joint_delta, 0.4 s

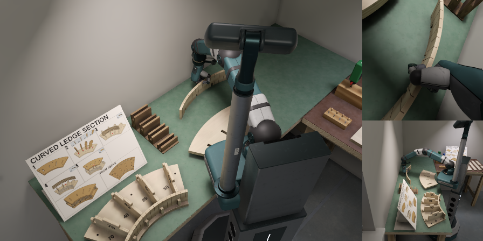R joints -6 65 59 56 -103, 691 30 37, 19 -57 -80, -26 75 -60, 0, tips 54 50 67, 19 35 74, 6 36 72. Torso joints 697. Base. Camera -665 477 1322, 65 -15 -75, -23 -97 0

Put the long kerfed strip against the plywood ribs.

R501506504488499500t498500502i500500500m500500500 B500500500
